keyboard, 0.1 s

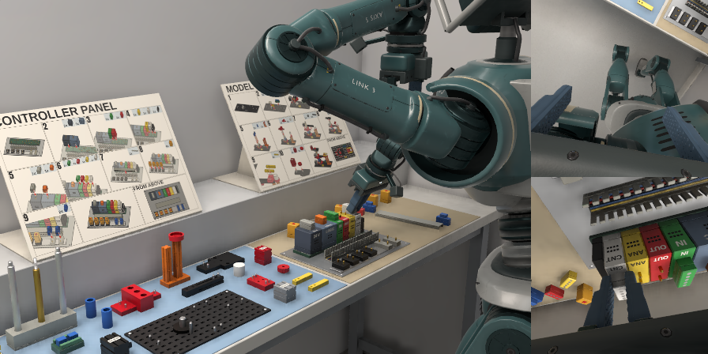R 229 532 1576, -36 87 35, -70 0 -71, 15. L 243 221 1140, 0 100 0, 53 0 85, 110. Base. Camera 1416, 0 28 96, 100 0 0

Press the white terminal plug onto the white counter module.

R> f4 x15
